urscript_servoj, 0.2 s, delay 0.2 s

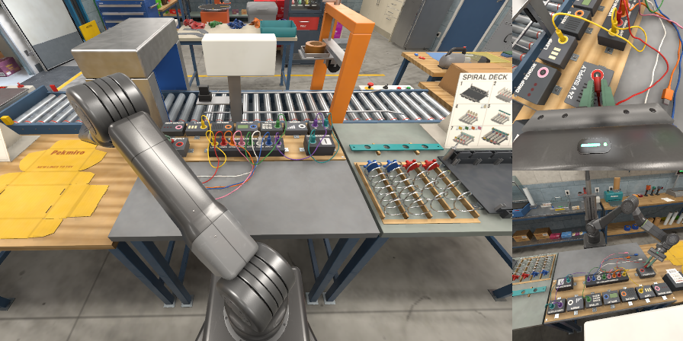R joints -51 59 55 -41 88 124, 596 348 936, 32 -64 -70, -89 -45 0, 13. Torso joints 407. Base. Head 0 45. Camera -87 3 1452, 71 0 -71, 0 -100 0
servoj([-0.8848, 1.0377, 0.9560, -0.7111, 1.5427, 2.1610])
rq_move(226)
set_torso([0.407])
set_base([0.000, 0.000, 0.0000])
set_head([0.0014, 0.7838])

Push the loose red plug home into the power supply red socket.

servoj([-0.8296, 0.9427, 0.9658, -0.4960, 1.4403, 2.1035])
rq_move(255)
set_base([0.000, 0.000, -0.0003])
